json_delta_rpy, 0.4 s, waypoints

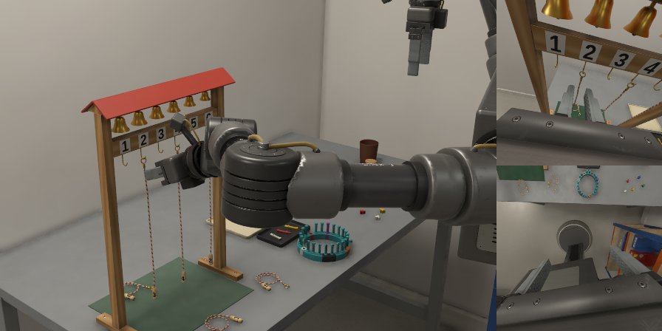R 282 -142 538, 0 0 -100, 0 -100 0, 110. L 720 204 347, 88 -23 -41, -25 -97 0, 20. Base. Camera 49 1229 835, 39 -85 -36, -91 -42 0

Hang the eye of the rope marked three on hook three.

{"right": {"position": {"x": 0.4, "y": -1.0, "z": -0.2}}, "left": {"position": {"x": 23.2, "y": -5.8, "z": 0.6}, "rotation": {"roll": -0.4, "pitch": -0.8, "yaw": 0.0}}, "base": {"forward": -0.1, "left": 0.0, "turn_left": 0.0}}
